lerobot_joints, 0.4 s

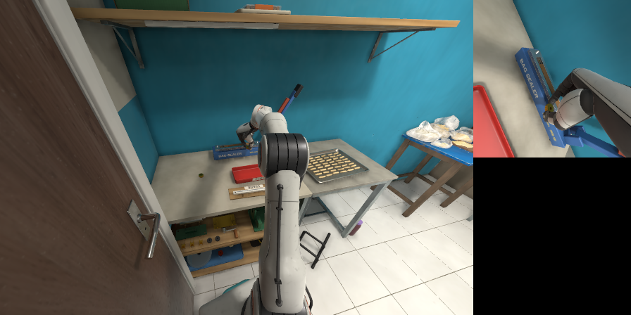R joints 25 30 75 10 46 -73, 762 -276 901, 9 -27 -96, 95 30 1, 9, tips 22 45 177, 22 86 178, 9 63 89, -15 61 79, -31 60 72. Torso joints 341. Camera 22 120 1423, 74 -32 -59, -40 -92 0
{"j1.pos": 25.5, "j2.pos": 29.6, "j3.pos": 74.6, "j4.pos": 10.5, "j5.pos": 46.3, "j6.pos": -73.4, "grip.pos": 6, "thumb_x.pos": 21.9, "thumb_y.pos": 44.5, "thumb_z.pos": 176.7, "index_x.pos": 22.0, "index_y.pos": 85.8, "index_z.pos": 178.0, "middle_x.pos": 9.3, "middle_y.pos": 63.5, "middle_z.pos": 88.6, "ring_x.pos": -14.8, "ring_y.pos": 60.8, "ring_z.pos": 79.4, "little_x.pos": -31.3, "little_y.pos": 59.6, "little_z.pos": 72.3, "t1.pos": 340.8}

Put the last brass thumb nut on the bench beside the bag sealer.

{"j1.pos": 25.6, "j2.pos": 27.8, "j3.pos": 83.8, "j4.pos": 24.5, "j5.pos": 47.2, "j6.pos": -97.6, "grip.pos": 0, "thumb_x.pos": 25.7, "thumb_y.pos": 68.4, "thumb_z.pos": 169.6, "index_x.pos": 25.9, "index_y.pos": 65.1, "index_z.pos": 170.6, "middle_x.pos": 9.2, "middle_y.pos": 63.5, "middle_z.pos": 88.5, "ring_x.pos": -15.1, "ring_y.pos": 61.3, "ring_z.pos": 79.0, "little_x.pos": -30.6, "little_y.pos": 59.5, "little_z.pos": 72.5, "t1.pos": 340.8}
